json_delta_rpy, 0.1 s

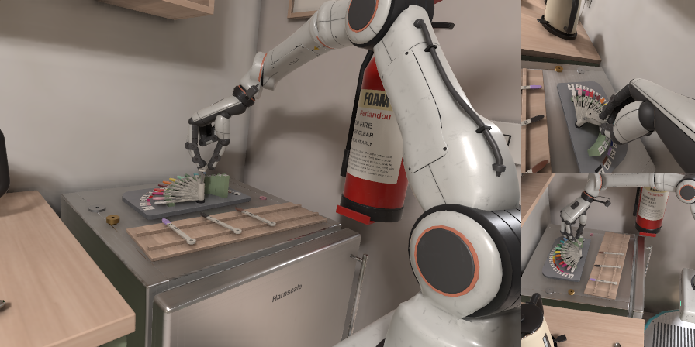R 744 -43 113, 0 0 -100, 72 70 0, 5, tips 21 53 176, 34 79 178, 8 80 178, -15 61 79, -31 60 72. Base. Camera -49 430 321, 74 -63 -24, -62 -78 11

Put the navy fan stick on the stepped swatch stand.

{"arm": {"position": {"x": 0.0, "y": 0.8, "z": -0.8}, "grip": 0.00}}
